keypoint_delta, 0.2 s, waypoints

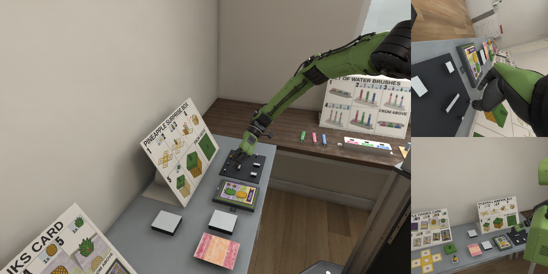R 117 662 850, -60 80 4, -16 -7 -98, 17, tips 15 25 124, 15 70 126, 6 44 74, -10 40 65. Camera 728, -1 53 85, 100 2 0

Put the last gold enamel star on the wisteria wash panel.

R517526580468465525458460518t500501500i500500500m500500500r500500500
